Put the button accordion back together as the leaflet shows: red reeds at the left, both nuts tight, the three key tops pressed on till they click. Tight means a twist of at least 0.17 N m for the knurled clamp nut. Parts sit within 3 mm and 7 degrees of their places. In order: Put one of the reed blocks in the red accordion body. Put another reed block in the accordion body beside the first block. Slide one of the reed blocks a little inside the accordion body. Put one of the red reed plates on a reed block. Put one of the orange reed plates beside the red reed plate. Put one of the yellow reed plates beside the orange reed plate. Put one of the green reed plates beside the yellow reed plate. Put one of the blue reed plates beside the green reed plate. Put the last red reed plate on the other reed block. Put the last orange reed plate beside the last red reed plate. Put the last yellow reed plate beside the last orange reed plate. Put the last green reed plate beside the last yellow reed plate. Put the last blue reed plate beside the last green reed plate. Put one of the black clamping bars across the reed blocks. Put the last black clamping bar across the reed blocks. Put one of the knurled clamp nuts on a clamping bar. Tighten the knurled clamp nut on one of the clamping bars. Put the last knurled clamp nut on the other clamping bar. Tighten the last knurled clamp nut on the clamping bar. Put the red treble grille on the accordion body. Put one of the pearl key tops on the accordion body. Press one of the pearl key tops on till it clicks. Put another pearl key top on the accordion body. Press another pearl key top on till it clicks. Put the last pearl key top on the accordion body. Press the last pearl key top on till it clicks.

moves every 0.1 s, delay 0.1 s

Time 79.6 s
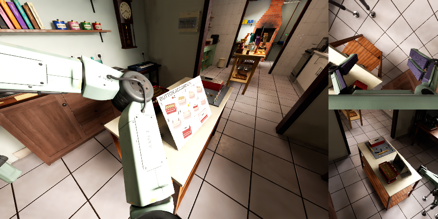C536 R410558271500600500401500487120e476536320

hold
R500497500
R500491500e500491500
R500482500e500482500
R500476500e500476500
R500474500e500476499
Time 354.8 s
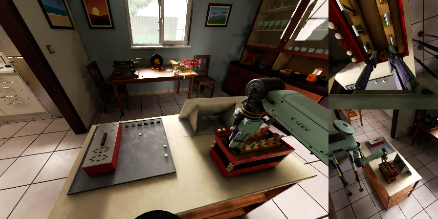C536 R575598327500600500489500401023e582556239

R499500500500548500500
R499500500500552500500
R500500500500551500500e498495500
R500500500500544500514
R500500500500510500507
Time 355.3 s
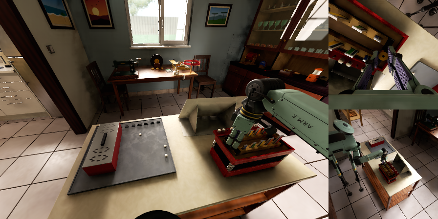C535 R575598327500600500418500443022e579549237

R499500500500472500500
R500500501500452500500e507519505
R500500501500448500500
R500500500500449500500
R500500500500454500490e503508502
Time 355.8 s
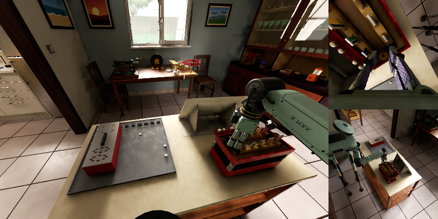C536 R575598327500600500462500407029e581554238

R500500500499490500500
R500500500499529500500
R500500500500548500500
R500500500500552500500
R500500500500552500500
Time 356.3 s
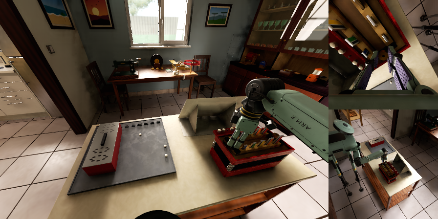C535 R575598327500600500444500417022e581553238

R500500500500549500500e496490498
R499500500500531500500
hold
hold
R499500500500500500500
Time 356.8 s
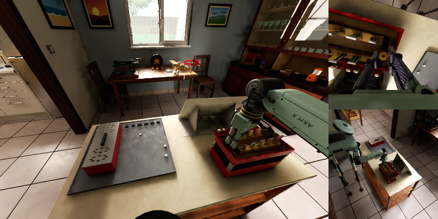C535 R575598327500600500409500460022e579548237

hold
R499500500500496500515
R499500500500478500507
R500500500500459500500
R501500500500450500500
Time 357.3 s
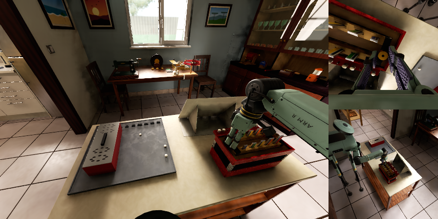C535 R575598327500600500419500442030e579549237

R500500500500449500500
R500500500500449500500e506518504
R500500500500455500490e503510503
R500500500500490500500
R500500500500528499500
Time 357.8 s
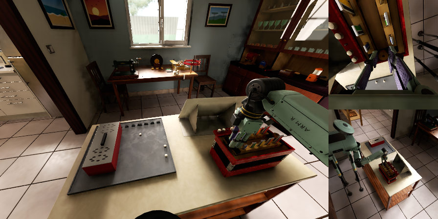C536 R575598327499600500489500401023e582556239

R500500499500548500500
R500500500500552500500
R500500500500552500496e494485498
R500500500500545500514e500499500
R499500500500510500507
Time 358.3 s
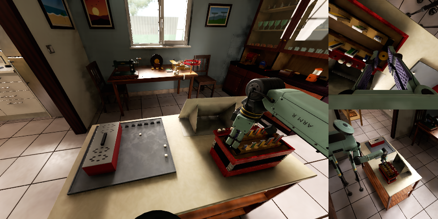C535 R576598327500600500418500443022e579549238

R499500500500472500500
R500500499500452500500e506518504
R501500500500449500500
R501500500500449500500e503508502
R500500500500455500490e499496500
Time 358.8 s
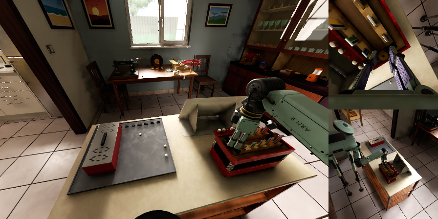C536 R575598327500600500462500407030e582556239

R499500500500490500500
R499500500500529500500
R500500500500548500500
R500500500500552500500
R500500500500551500496e497493499
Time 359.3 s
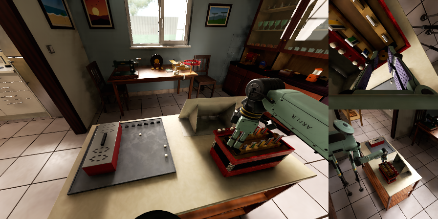C535 R575598327500600500444500417022e580551238

R500500500500544500515e501503501
R500500500500510500507
R500500500500472500500
R500500500500452500500
R500500500500448500500e507519505
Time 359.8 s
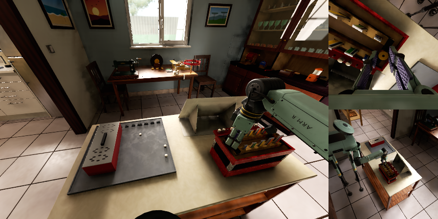C535 R575598327500600500430500428030e580551238

R500500500500448500500
R500500500500455500490e500499500
R500500500500490500500
R500500500500528499500
R500500500500548500500
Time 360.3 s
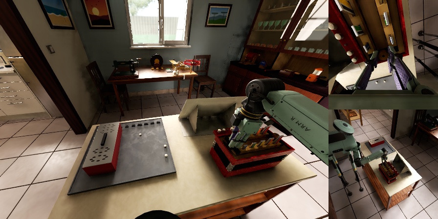C535 R575598327500600500478500402023e582555239

R500500500500552500500
R500499500500553500500e497494499
R500499500500545500515e500500501
R500499500500509500507
R500500499500472500500
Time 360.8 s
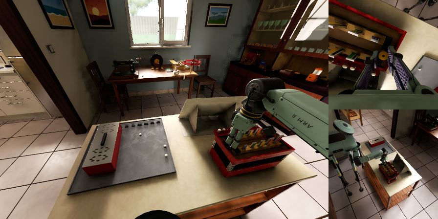C536 R575598327500600500413500451025e579550237

R500501500500452500500
R500500500500449500500
R500500500500448500500
R500500500500454500490e501503502
R500500500500490500500
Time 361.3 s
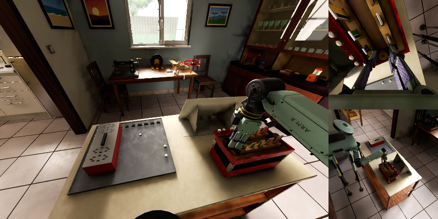C535 R575598327500600500480500402029e582556239

R500500500499529500500
R500500500500548500500
R500500500500551499500
R500500500500551500496e497494499
R500500500500549500500
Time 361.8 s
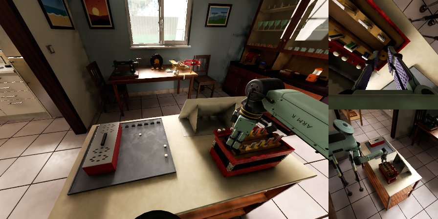C535 R575598327500600500430500429022e579549238

R500499500500531500500e499497500
R500499500500512500500
hold
hold
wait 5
R500498500500479500514
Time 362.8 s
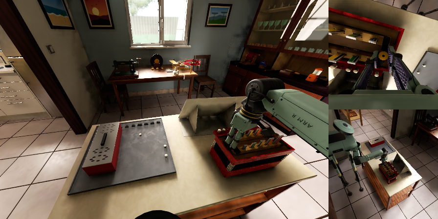C536 R575598327500600500409500459022e579548237

R500498500500458500507
R500498500500449500500
R500500499500449500500
R500501500500449500500
R500501500500455500490
